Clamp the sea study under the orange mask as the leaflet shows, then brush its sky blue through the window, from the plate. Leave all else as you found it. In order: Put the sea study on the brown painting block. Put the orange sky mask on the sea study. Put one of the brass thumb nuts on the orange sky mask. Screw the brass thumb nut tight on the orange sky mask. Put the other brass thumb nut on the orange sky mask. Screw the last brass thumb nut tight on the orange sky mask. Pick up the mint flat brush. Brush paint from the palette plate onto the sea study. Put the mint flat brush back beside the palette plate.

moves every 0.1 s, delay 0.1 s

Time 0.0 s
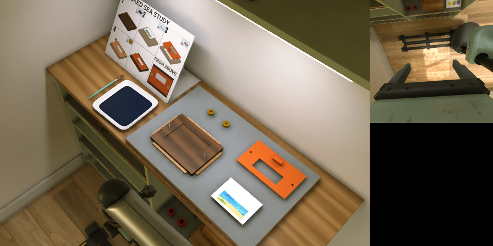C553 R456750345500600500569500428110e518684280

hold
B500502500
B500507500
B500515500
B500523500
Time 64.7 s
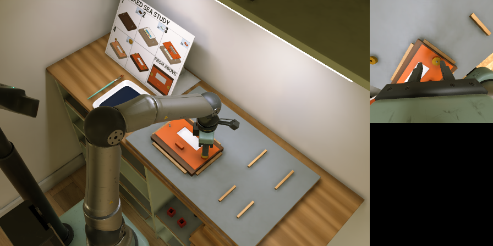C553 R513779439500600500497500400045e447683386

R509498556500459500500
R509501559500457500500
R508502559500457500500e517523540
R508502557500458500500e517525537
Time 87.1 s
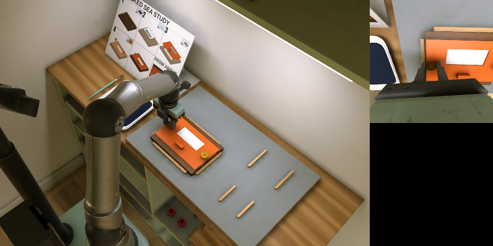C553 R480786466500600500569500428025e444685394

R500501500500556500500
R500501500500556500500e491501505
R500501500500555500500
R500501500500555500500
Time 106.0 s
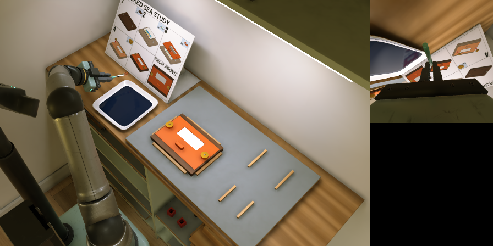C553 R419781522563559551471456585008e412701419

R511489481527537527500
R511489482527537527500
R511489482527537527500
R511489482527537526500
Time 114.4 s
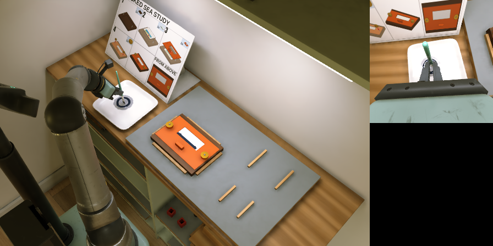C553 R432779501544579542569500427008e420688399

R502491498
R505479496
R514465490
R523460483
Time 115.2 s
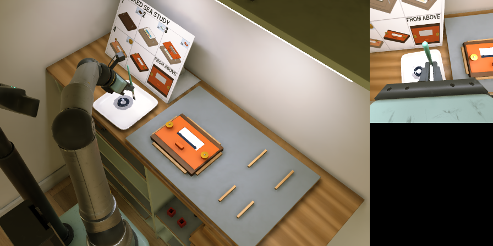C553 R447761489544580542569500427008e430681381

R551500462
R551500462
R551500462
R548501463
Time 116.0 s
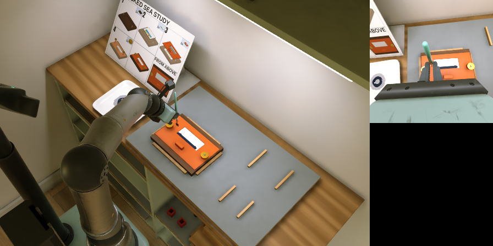C553 R487763460544580542569500427008e440679356

R501517499
R500508500
hold
hold
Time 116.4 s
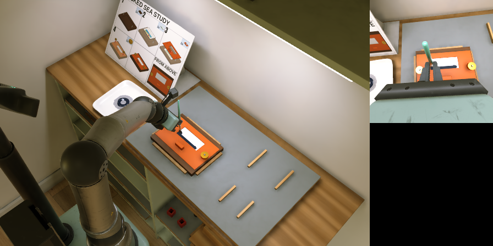C553 R489770458544579542569500427008e440679359

hold
hold
hold
hold
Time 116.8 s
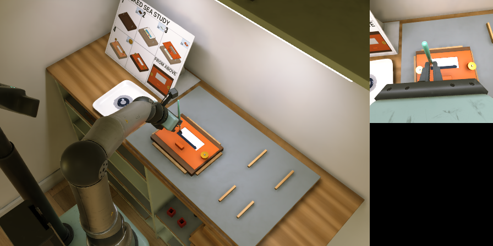C553 R489770458544579542569500427008e440679359

hold
R503501497
R506501494
R509501490
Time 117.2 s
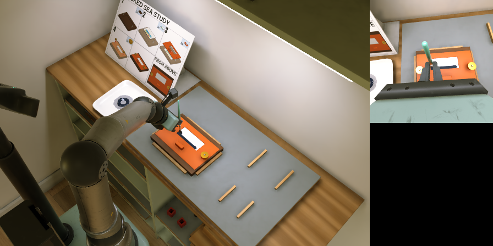C553 R490770458544579542569500427008e440679358

R510501489e505500492
R512501486
R513501486
R514501485
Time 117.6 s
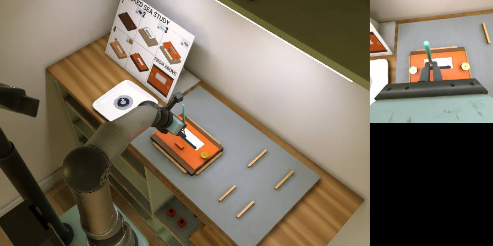C553 R493770453544579542569500427008e441679354

R515501485
R514501485
R513501486
R513501486
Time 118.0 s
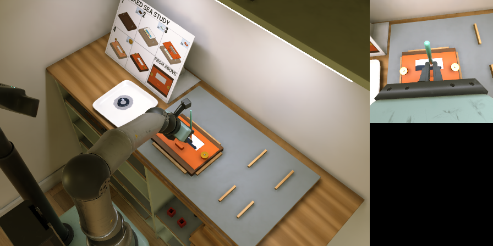C553 R500770446544579542569500427008e442680349

R512501488
R509501490
R507501492
R505498496
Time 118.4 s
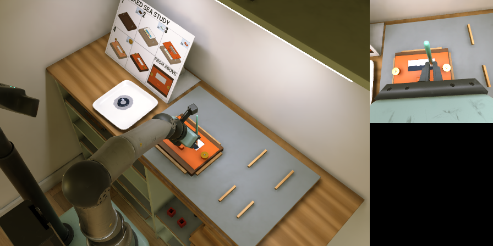C553 R504770442544579542569500427008e443680346

R501496498
R496496499
R493499498
R494502499
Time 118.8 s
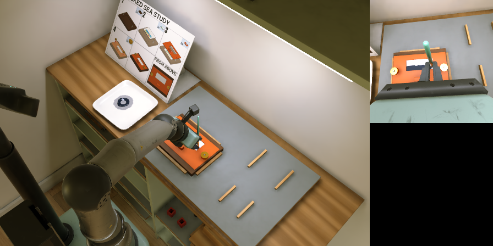C553 R504769440544580542569500427008e443681344

R497504500
R497504503
R495500506
R495490505
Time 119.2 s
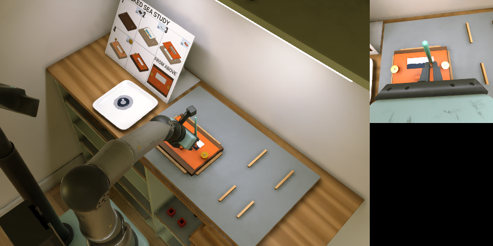C553 R503770440544580541569500427008e442680344

R495480504e505503487
R483479514e504502495
R468484529
R457492538
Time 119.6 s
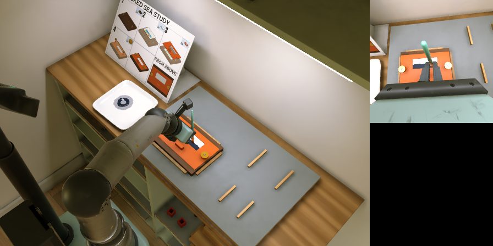C553 R498764444544580542569500427008e443681342

R452500541
R450504543
R450504544
R450504543
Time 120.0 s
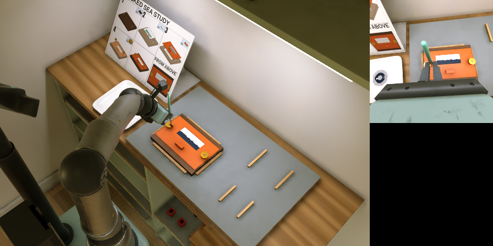C553 R478762462544580541568500427008e440679356

R450503543
R450503543
R450504543
R451504542
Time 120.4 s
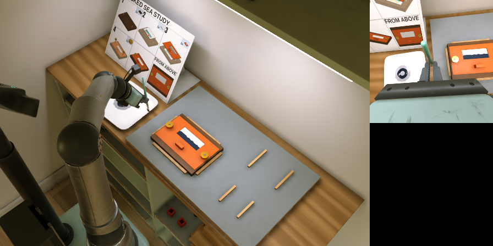C553 R456764481544580541568500427008e434679374

R453506540e478511540
R462515532
R472524524
R486528513
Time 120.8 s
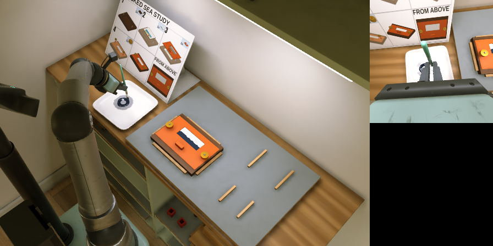C553 R436768497544580541568499427008e425684392

R494527505
R500519501
R501510500
hold
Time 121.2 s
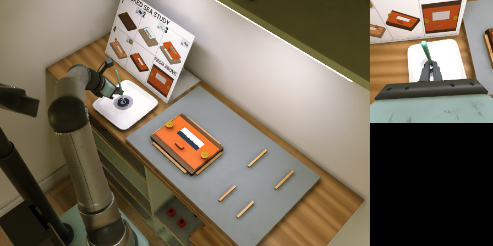C553 R432778501544580542569500427008e422687399

hold
hold
hold
hold
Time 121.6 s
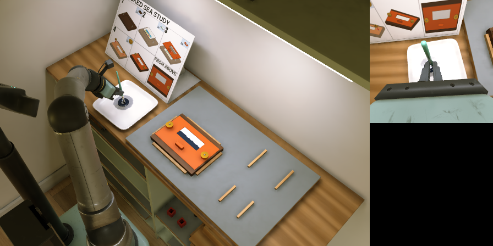C553 R432779501544579542569500427008e421687399

R501491499
R504479497
R514465490
R524459483
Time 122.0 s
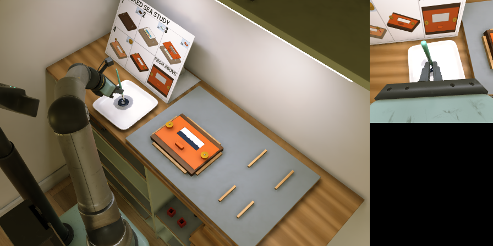C553 R433773500544580542569500427008e424685394

R537468474
R547484467
R552493464
R552498463
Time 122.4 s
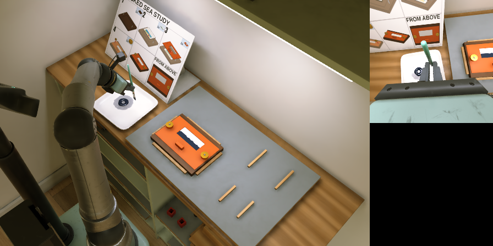C553 R451761488544579542569500427008e433680377

R553500463
R553500463
R551500463
R549501465
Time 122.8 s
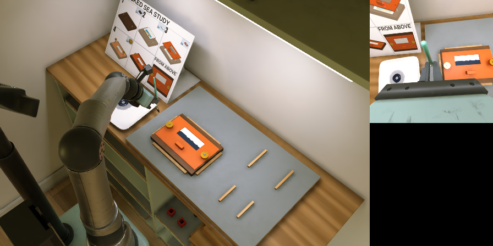C553 R471761474544580542569500427008e437679366

R540505472
R529511480
R516518488
R505522495
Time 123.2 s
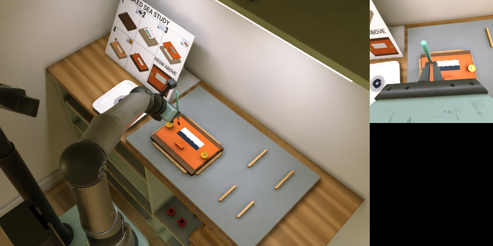C553 R490765460544580542569500427008e439679359

R501516500
R500508501
R500503500
hold
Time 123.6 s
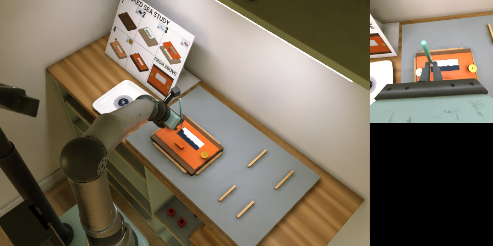C553 R490770460544579542569500427008e439679361

hold
hold
hold
R502501497
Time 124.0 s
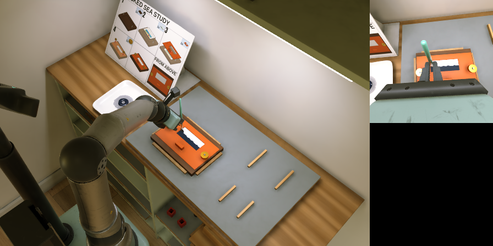C553 R490770460544579542569500427008e439679361

R506501494
R509501490
R511501488
R512501486
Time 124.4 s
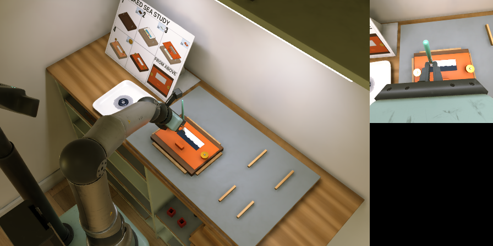C553 R492770458544579542569501427008e439679359

R513501486e505501490
R514501485
R514501485
R514501485
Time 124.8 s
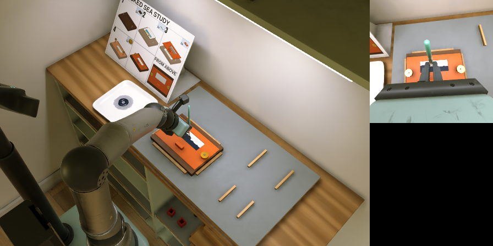C553 R499770451544579542569501427008e441679354

R514501486
R513501487
R512501488
R510501489
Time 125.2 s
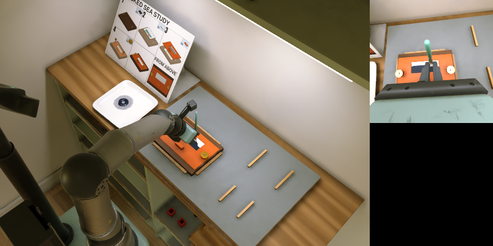C553 R504770446544579542569500427008e441680351

R507500492
R504490496
R498479502
R482478515
